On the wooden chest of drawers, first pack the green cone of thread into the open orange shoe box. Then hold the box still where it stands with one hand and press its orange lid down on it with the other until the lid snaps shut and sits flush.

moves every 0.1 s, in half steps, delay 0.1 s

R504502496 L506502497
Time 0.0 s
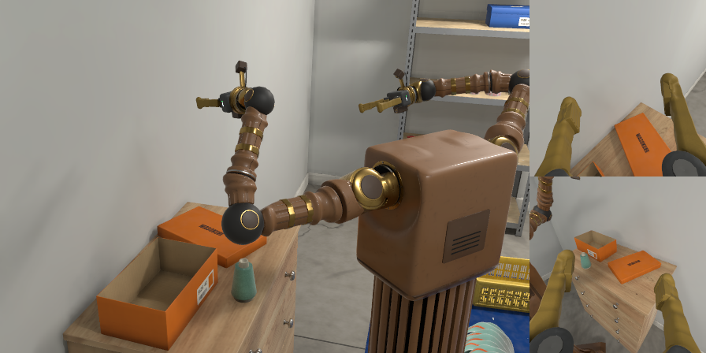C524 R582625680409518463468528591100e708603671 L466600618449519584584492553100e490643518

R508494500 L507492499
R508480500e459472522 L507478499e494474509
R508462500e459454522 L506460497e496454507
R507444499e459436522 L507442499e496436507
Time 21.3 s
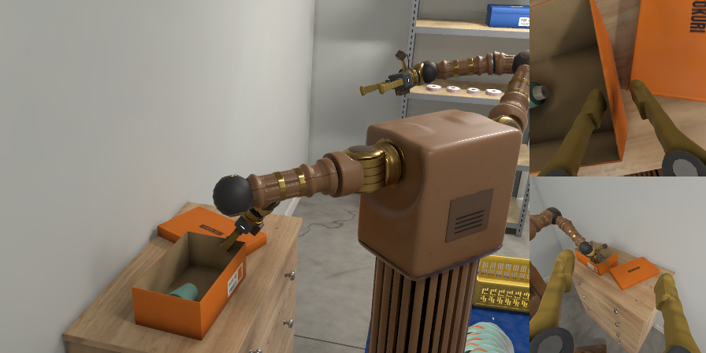C524 R582610680409519463469528591100e708589670 L471709609446582519533500594032e485632530

hold
hold
hold
hold
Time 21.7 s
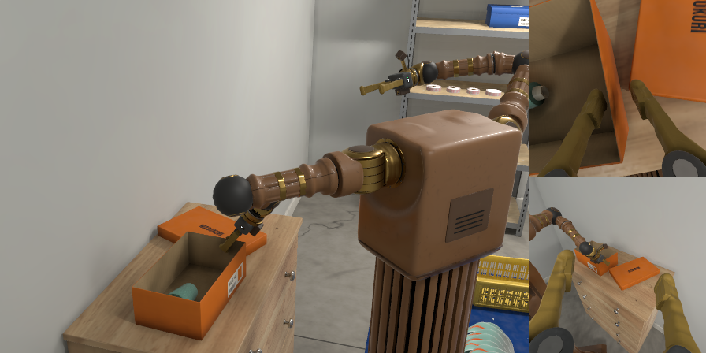C524 R582610680409519463469528591100e708589670 L471709609446582519533500594032e485632530

L510502510
L514502520
L517500528
L516498527
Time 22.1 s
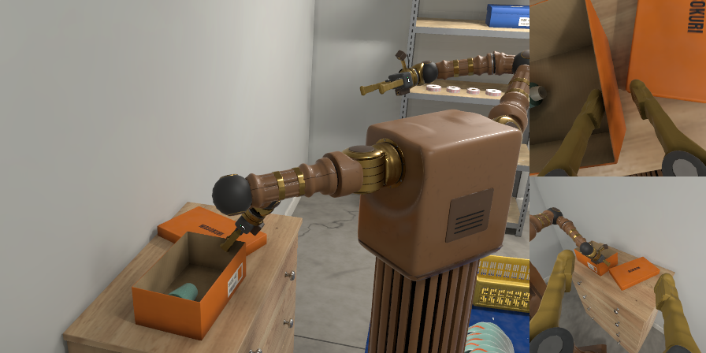C524 R582610680409519463469528591100e708589670 L472709611446582519533500594032e484632532

L511480517
L507458507
L504430510500504500500
L502416521500506500500
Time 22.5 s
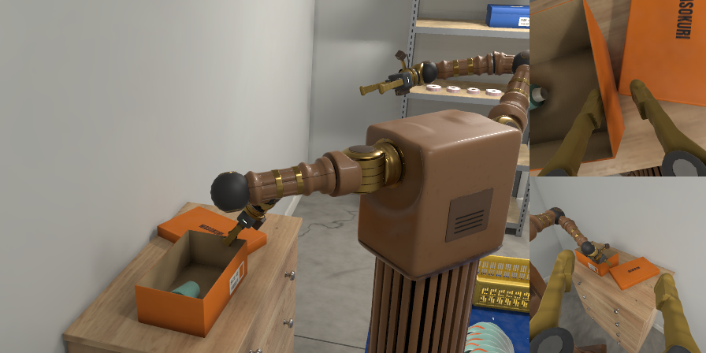C524 R582610680409519463469528591100e708589670 L473706614446582519533500594032e483632535

L498432557500514500500
L495464591499522499523
L495506613499530499500
L494538617500534500540e484510613
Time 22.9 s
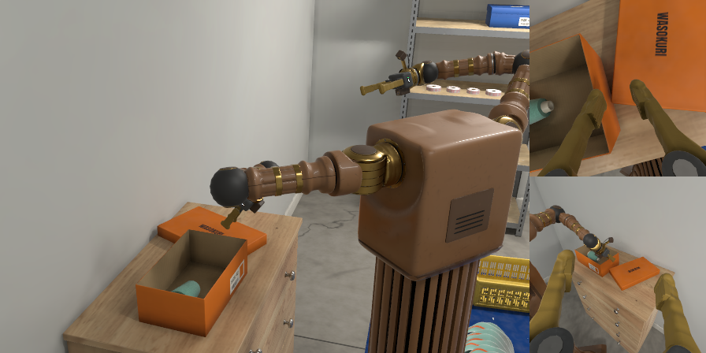C524 R582610680409519463469528591100e708589670 L472696623448582523541500591036e483629537

L498564602500534500540e490522605
L501582582500532500537e495534593
L502584561500528500500e499534581
L503580545501524501500
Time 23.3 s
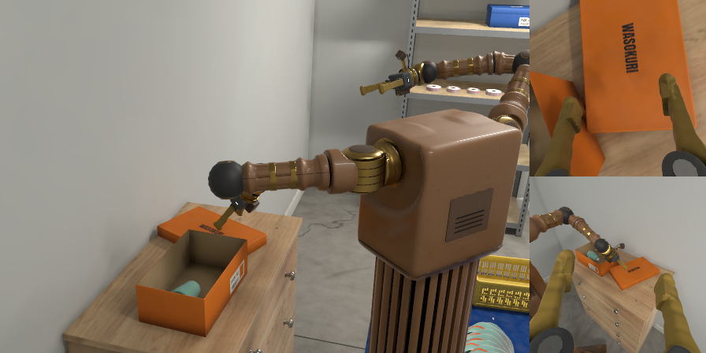C524 R582610680409519463469528591100e708589670 L470705639453582531556500583099e481631550

L503564531501518501500
L504550521500514500500
L506532511
L506518503500504500500
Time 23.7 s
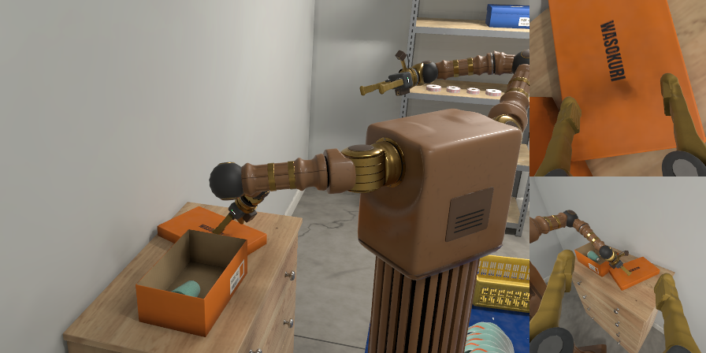C524 R582610680409519463469528591100e708588671 L470715645456582536564500577100e481634557

hold
hold
hold
L504512496
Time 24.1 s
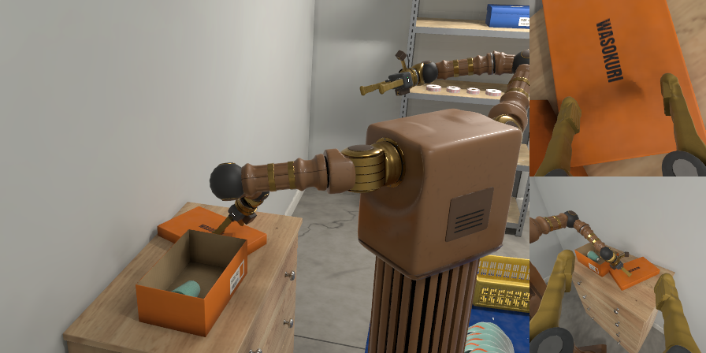C524 R582610680409519463469528591100e708588671 L470716646456582537565500576100e481635558

L504520496
L503528497
L506530497
L504530499
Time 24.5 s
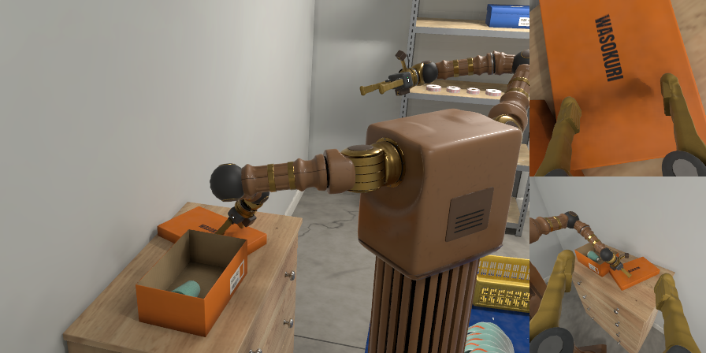C524 R582610680409519463469528591100e708588671 L470719646456582537564500576100e481636558

L507526499
L517520506501498501500
L533514512500496500500
L550514524
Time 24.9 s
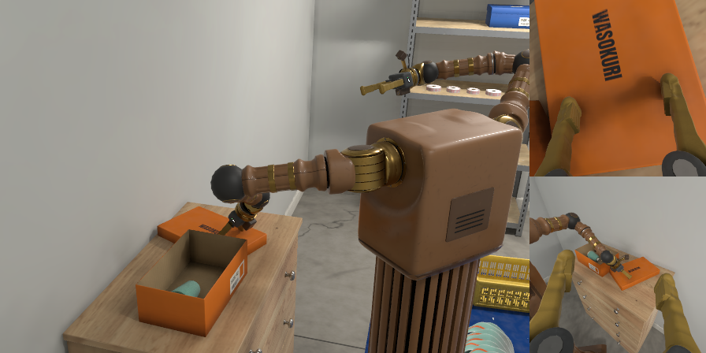C524 R583610679409519463469528591100e708588671 L470721646455581537564500577100e481637560

L562514533499494499500
L570514538499494499500
L572514538499494499500
L574514539499494499500
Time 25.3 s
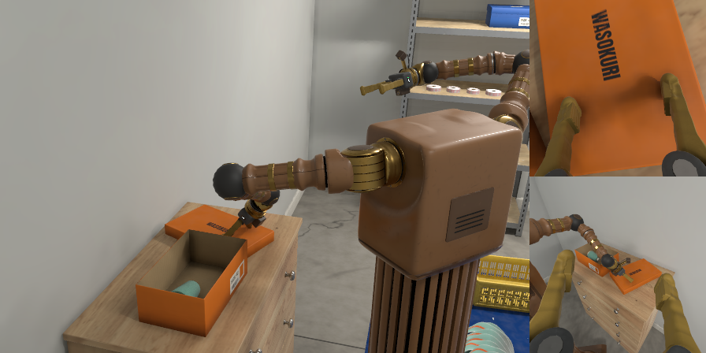C524 R583610680409519463469528591100e708588671 L478721651454581536561500579100e482639567

L574514539499494499500
L574514539499494499500
L574514539499494499500
L575514538497494497500
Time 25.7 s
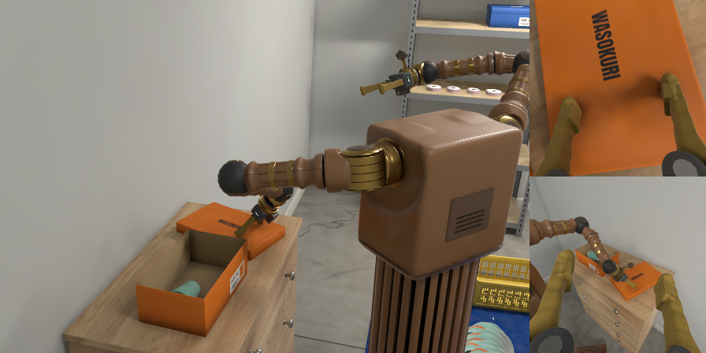C524 R582610679409519463469528591100e708588671 L487721657452581534558500581100e484641577

L577514539497494497500
L577514539497492497500
L574514539499492499500e539532569
L574514539499494499500
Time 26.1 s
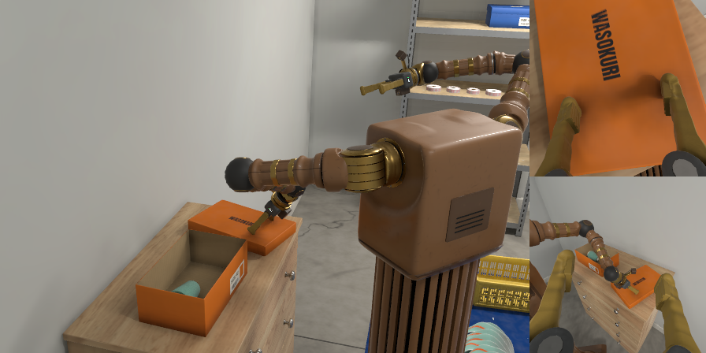C524 R582610679409519463469528591100e708588671 L497721664451581532555500584100e488643587

L574514536499494499500
L572514538499494499500
L570514535
L562514531499496499500
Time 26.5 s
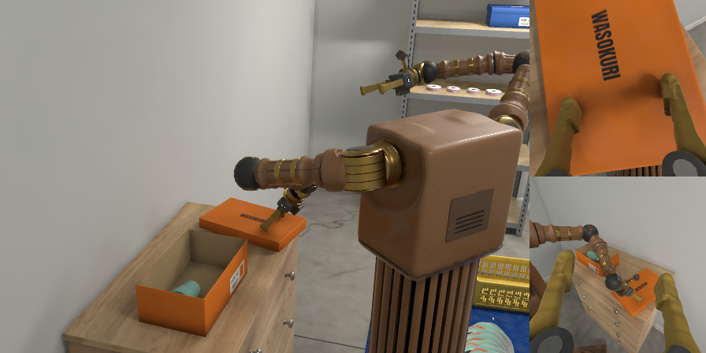C524 R582610679409519463469528591100e708589671 L507721670450581530551500586100e494646597

L555514526500496497500
L547514521
L540514517499498499500
L530514510
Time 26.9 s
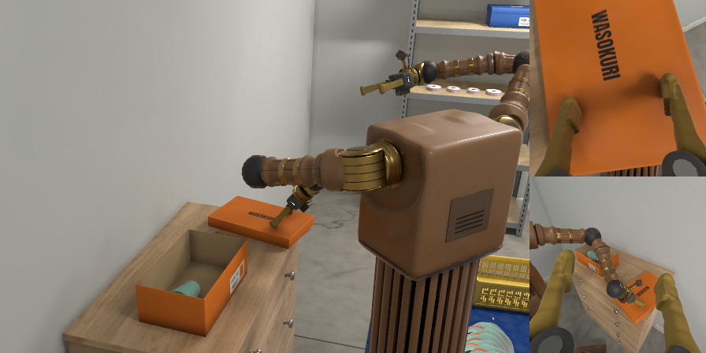C524 R582610679409519463469528591100e708589671 L514721674449581529549500587100e499647604

hold
hold
hold
L510490499
L511464497497502500500
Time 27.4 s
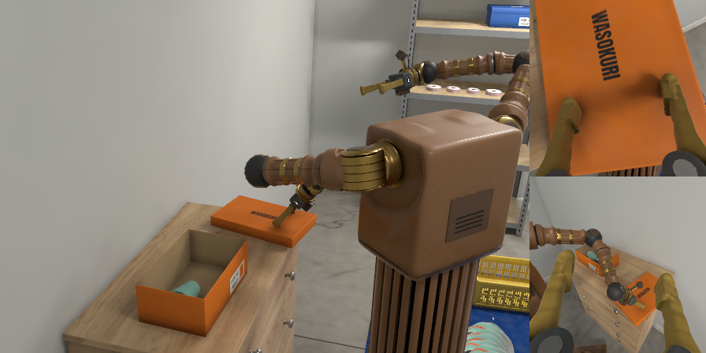C524 R582610679409519463469528591100e708589671 L516721675449581528549500587100e501648606

L514428494492506509500
L515398490487510518500
L521388484480516528500
L524388484476520536500
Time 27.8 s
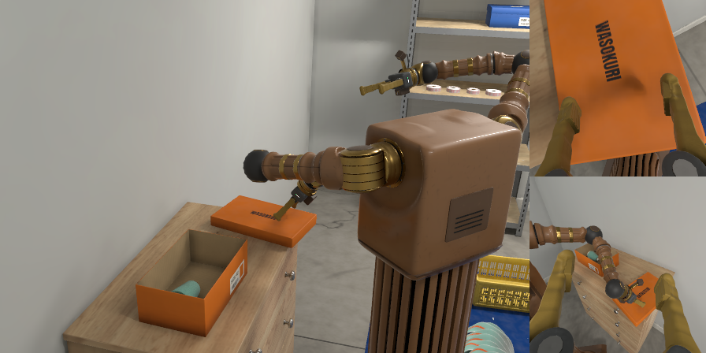C524 R582610680409519463469528591100e708589671 L517713675447580527551504586100e500643607

L524392484475520540500
L527394484473520541500
Re456490522 L527394481473520541500e536414538
L527394481472522540500e544390538
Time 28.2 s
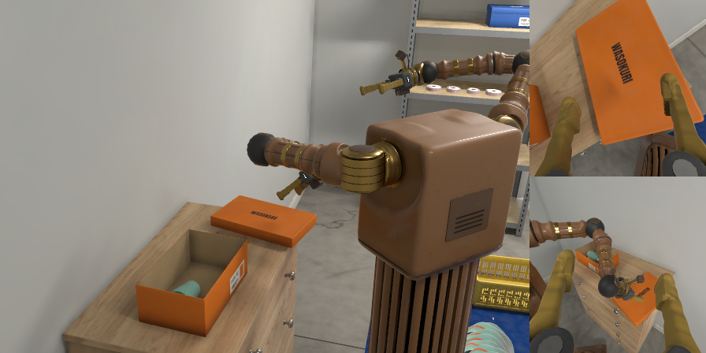C524 R582610680409519463469528591100e708589671 L520696673435572525557525578100e503633613

L528396483473522541500e553376535
L525402483473520541500e561376529
L527408481473520541500e565384522
L527414481473520541497e569388515
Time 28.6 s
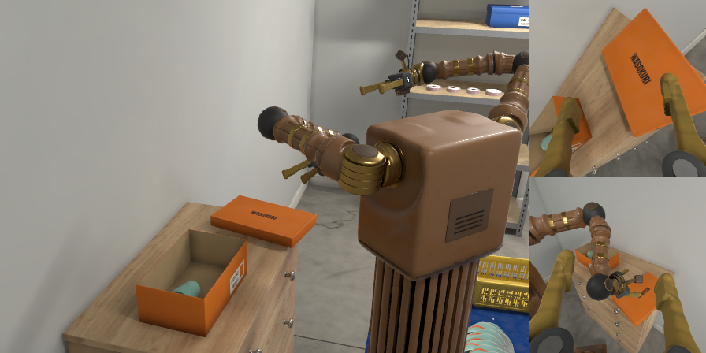C524 R582610680409519463469528591100e708589670 L523680671424560524558548566100e512614619

L528420483473520538500e575396509
L528426483473520538490e582402505
L528434483475520540500e589410501
L528440483475520540493e595418498
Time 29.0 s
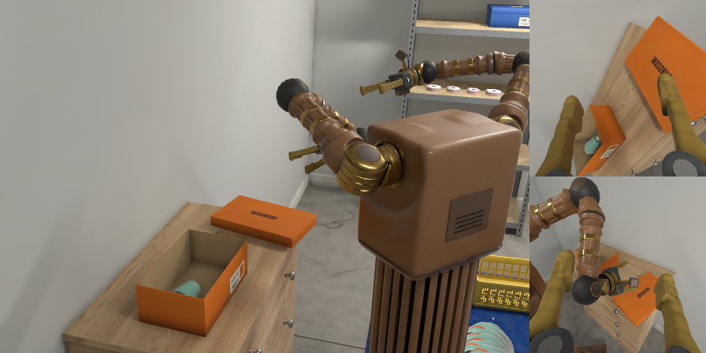C524 R582610680409519463469528591100e708588670 L527667668415546526553568551090e525596622

L527446484475520540500e599430494
L527452484475520540492e588446494
L527458484475520540500
L530464484475520540496
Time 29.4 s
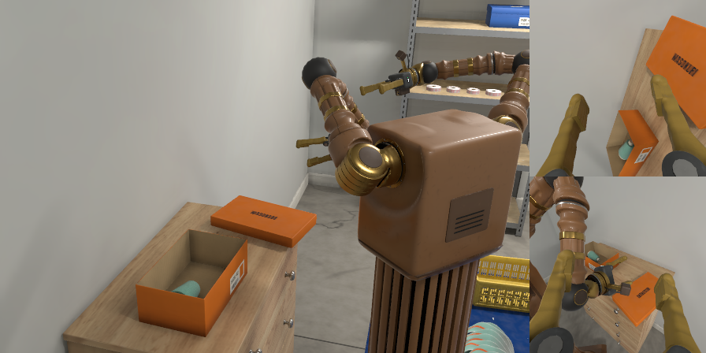C524 R582610680409519463469528591100e708589670 L530658666410531531541584535075e543582621

L528468486475520540500
L528470486475520540500e517504506
L528472486475520540500e497512509
L528474486475520537500e485518510
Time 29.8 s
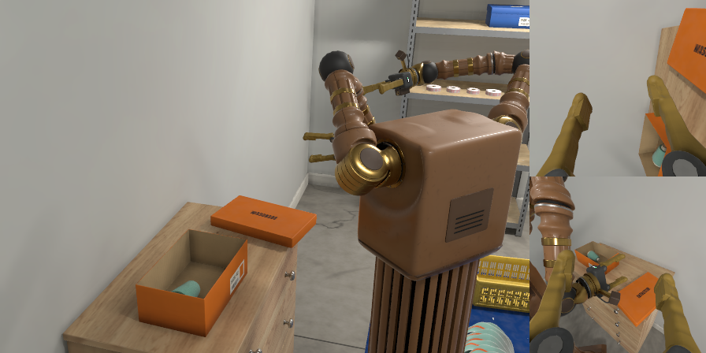C524 R582610680409519463469528591100e708588670 L534652664409516538525595519071e554579621

L527478487479518533500e483514509
L524480490483514528500e480514509
L523484491486512523500e483510506
L518488493489508517500
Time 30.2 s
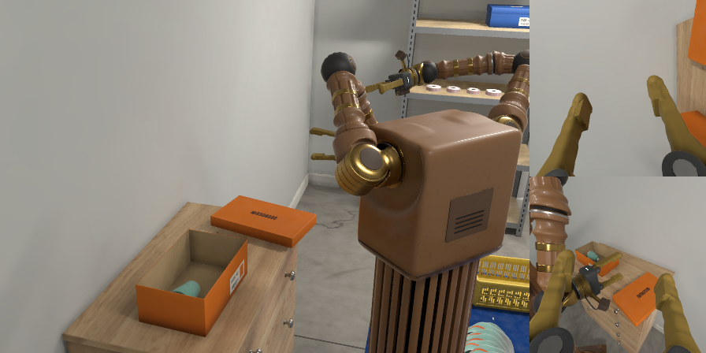C524 R582610680409519463469528591100e708588670 L537648662412504546508600505071e555580622

hold
hold
hold
hold
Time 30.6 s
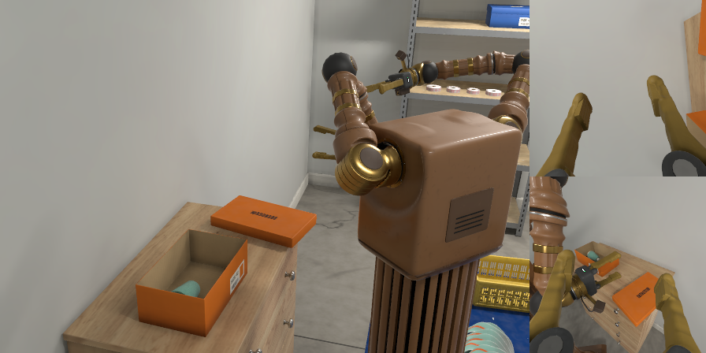C524 R582610680409519463469528591100e708588670 L539646662413500550500600500071e555581622

R508502500 L506504497
R507508499e456500524 L506508497e480512500
R507516499e456508524 L506518497e480520500
R507526499e456520524 L506528497e480530500
R507536501e456528522 L504538499e477542500
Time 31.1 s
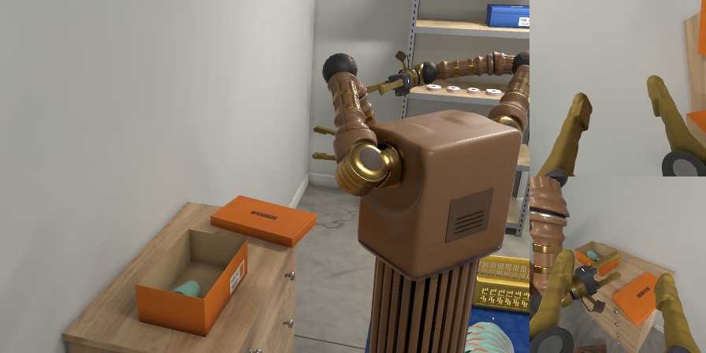C524 R582611680409519463469528591100e708589671 L539647661413500549500600500071e555581622

R507546501e456538522 L504548499e477552500
R508558500e456546522 L506558497e479560502
R507566499e456552524 L506566497e480568506
R507570499e458554526 L507568499e482570507
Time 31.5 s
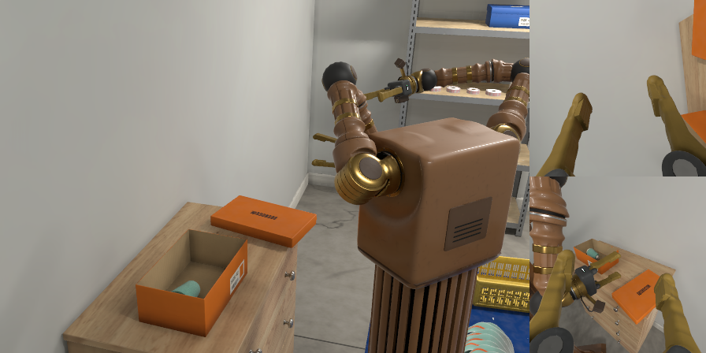C524 R582617680409519463469528591100e708596671 L539654661413500549500600500071e555588622

R507568499e458554526 L507568499e482570507
R507562499e458550523 L506564500e480566503
R507558499e459550522 L506560497e479564502
R507558499e458548520 L506560497e479562502
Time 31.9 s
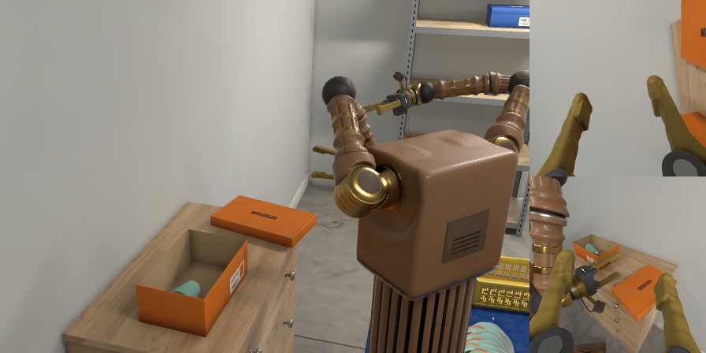C524 R582628680409519463469529591100e708606671 L539664662413500549500600500071e556598623

R507556499e458548520 L506556497e479560499
R507558501e458550520 L506558497e480562500
R507560501e459550522 L504560499e480564500
R507558499e459550522 L506560497e479564502
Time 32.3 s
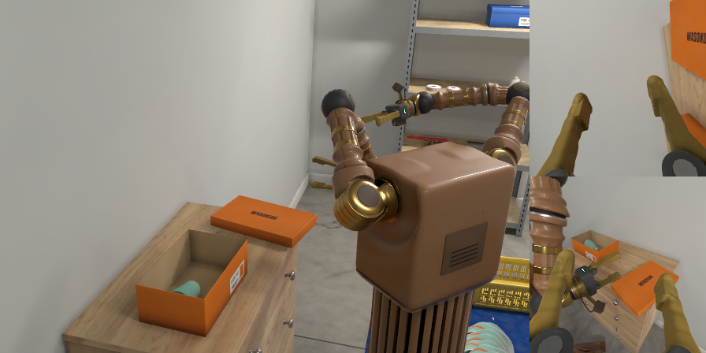C524 R582637680409519463469528591100e707615671 L539673662413500549500600500071e556607623

R507560499e459550522 L504562499e480564503
R507558499e459550522 L504560499e480562503
R507558499e461548520 L504558499e482562502
R507556499e461548520 L506556497e480560500
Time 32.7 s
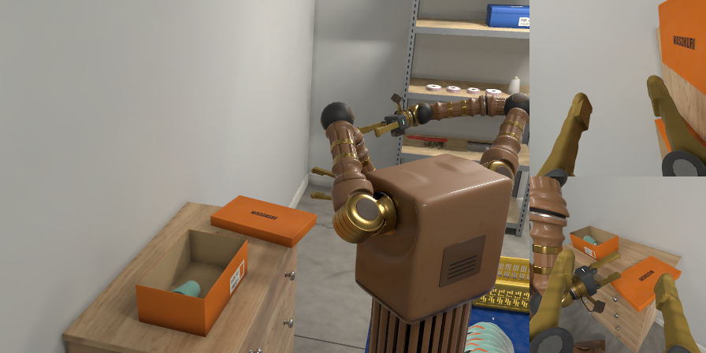C524 R582646680409519463469528591100e707624671 L539682662413500549500600500071e555616623

R507554499e461548520 L506554497e480560500
R506554500e461548520 L506554497e480558500
R506554500e461546520 L504554499e480558500
R506554500e461546520 L504554499e482558502
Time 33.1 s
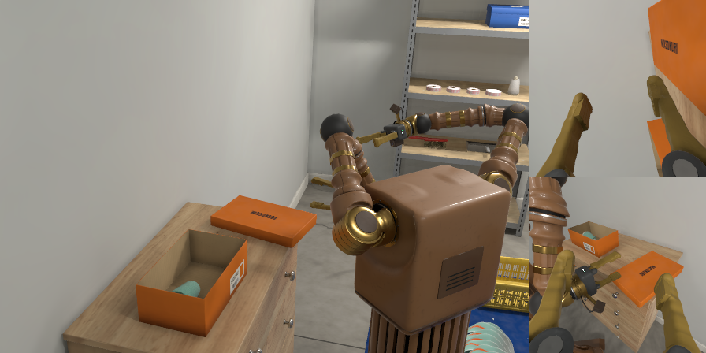C524 R582655680409519463469528591100e707632671 L539691661413500549500600500071e555625623

R507554499e462544519 L504554499e482558502
R507552499e462546519 L504554499e482558502
R507556499e462546519 L506556497e482560502
R507556499e462548519 L506558497e482562502
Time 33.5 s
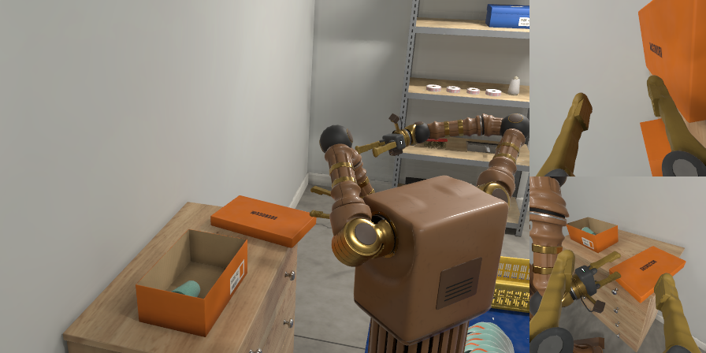C524 R582663680409519463469528591100e707641671 L539699661413500549500600500071e555633623

R506558500e462550519 L504558499e482562502
R506560500e462552519 L504560499e482564502
R506560500e462552519 L504560499e483564500
R506562500e463554520 L504562499e483566503
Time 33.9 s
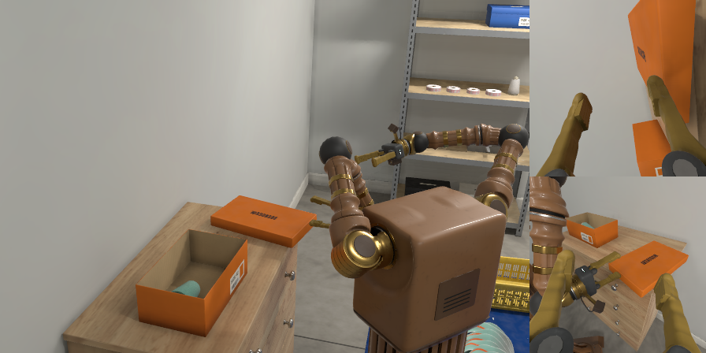C524 R582672680409519463469528591100e707649672 L539708661413500549500600500071e555642623

R507558499e465552519 L504558499e483562503
R507554499e465548519 L504554499e482560502
R507552499e463546517 L504552499e483558500
R504552499e463546517 L506552497e482558499
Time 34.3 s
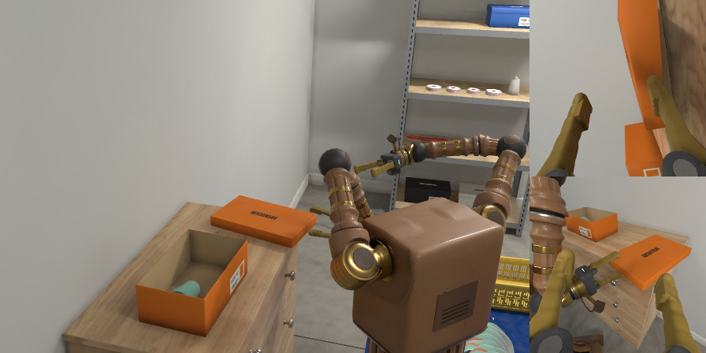C524 R582681680409519463469528591100e707659672 L539717662413500549500600500071e555651623

R504548499e463546514 L506550497e482554496
R506542500e463540514 L504542499e482548496
R507532499e466530514 L504532499e482538496
R507520499e465516516 L504520499
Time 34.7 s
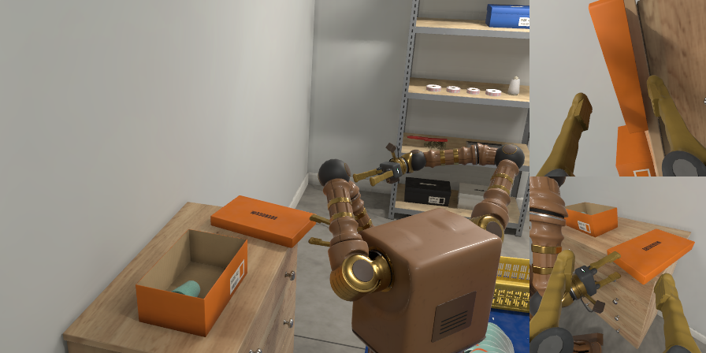C524 R582688680409519463469528591100e707667671 L539725661413500549500600500071e555659623

Re466506517
hold
hold
hold
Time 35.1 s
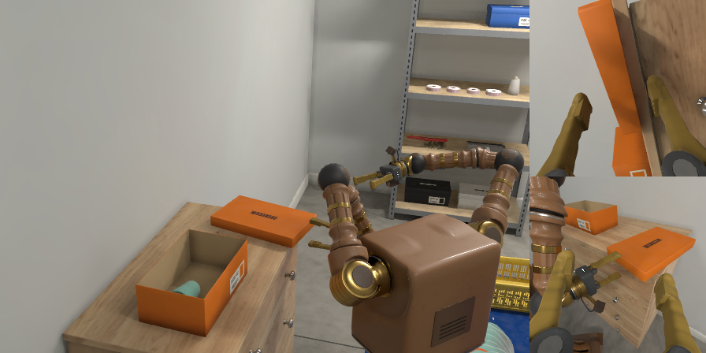C524 R583691680409519463469528591100e707669671 L539727662413500549500600500071e555661622

L490502504
L477502511501500501500e486498497
L469502517e489494494
L472502517e497492494
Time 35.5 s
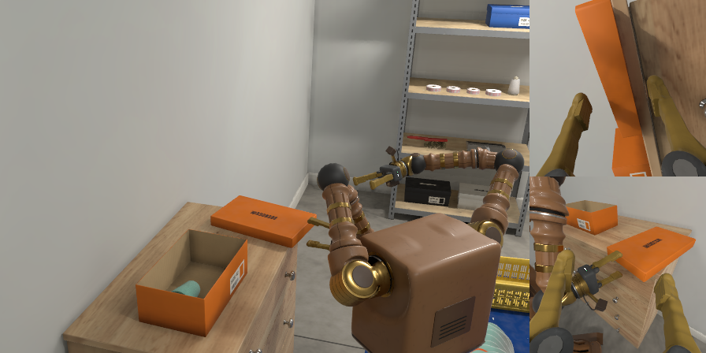C524 R583691680409519463469528591100e707669671 L537727663413500549500600500071e554661622

L483502511
L493500504
hold
L503500500500500500460
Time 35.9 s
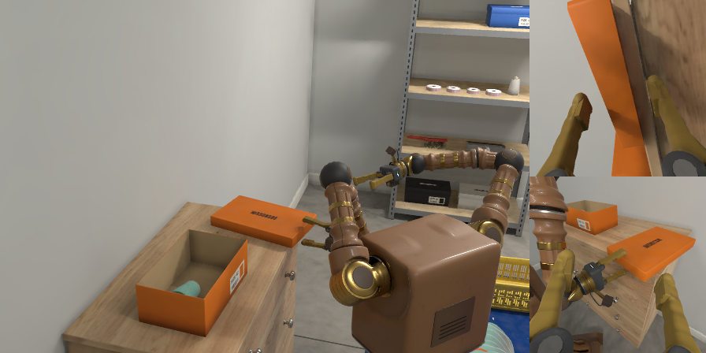C524 R583691680409519463469528591100e707669671 L533727665413499549500600500071e556659621

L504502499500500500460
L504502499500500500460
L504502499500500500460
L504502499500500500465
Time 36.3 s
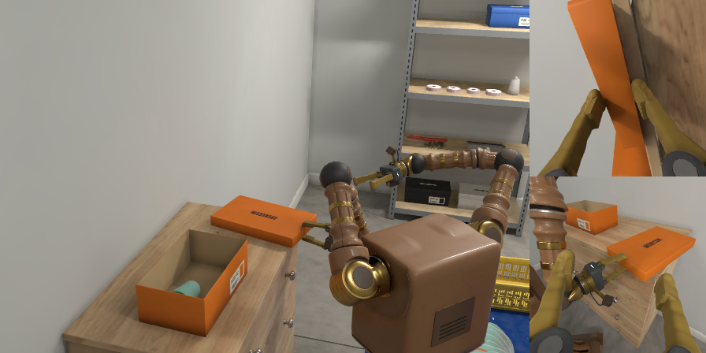C524 R583691680409519463469528591100e707669671 L533727665413499550499600500035e556659620

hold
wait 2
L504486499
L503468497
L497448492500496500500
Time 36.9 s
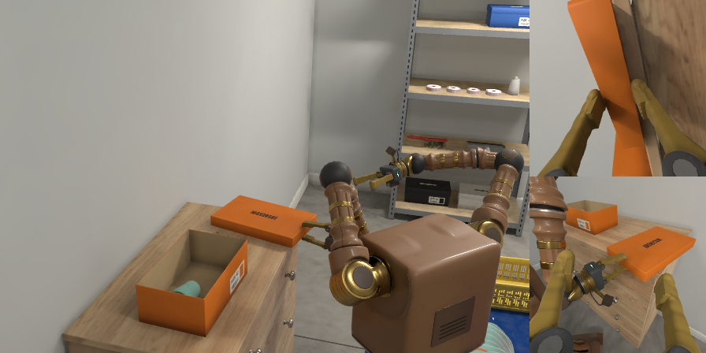C524 R583691680409519463469528591100e707670671 L533726665413500550500600500034e556659620

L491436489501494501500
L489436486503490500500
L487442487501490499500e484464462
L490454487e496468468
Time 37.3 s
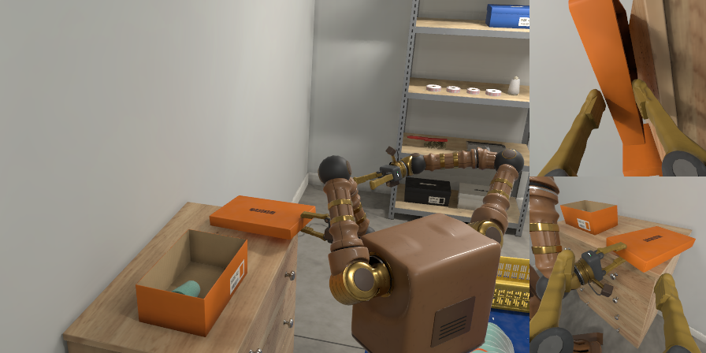C524 R583691680409519463469528591100e707670671 L531717663412500547500600501035e554652614

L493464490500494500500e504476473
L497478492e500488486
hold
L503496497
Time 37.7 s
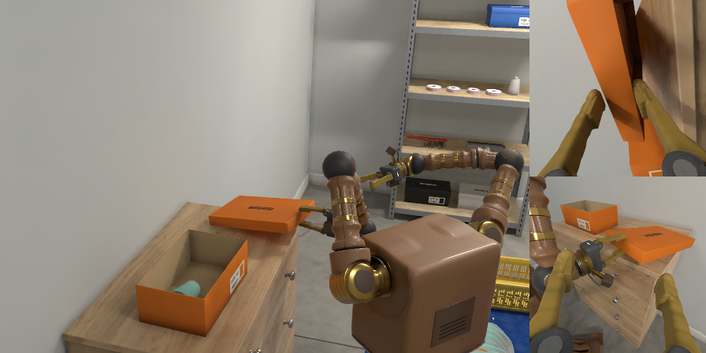C524 R583691680409519463469528591100e707670671 L529711662410500544500600501036e556646608

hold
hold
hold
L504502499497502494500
